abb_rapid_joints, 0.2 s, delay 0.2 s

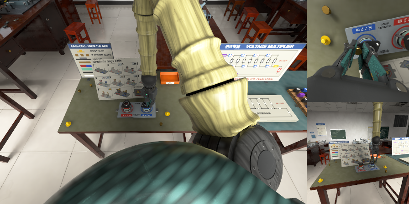R joints 124 13 -10 122 25 -2 25, 548 -362 85, -1 0 -100, 91 42 -1, 16. Torso joints 808. Base. Head -38 54. Camera 107 -45 833, 47 -36 -81, -62 -79 0
MoveAbsJ [124.1,12.8,-9.6,122.1,24.9,-1.8,24.7], vmax, fine, tool0;
g_MoveTo 15.7;
Set_torso [808.0];
Set_base [0.0,0.0,0.0];
Set_head [-38.0,53.7];

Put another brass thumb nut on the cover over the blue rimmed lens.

MoveAbsJ [123.9,12.9,-9.5,122.1,24.9,-1.6,24.6], vmax, fine, tool0;
g_MoveTo 30.7;
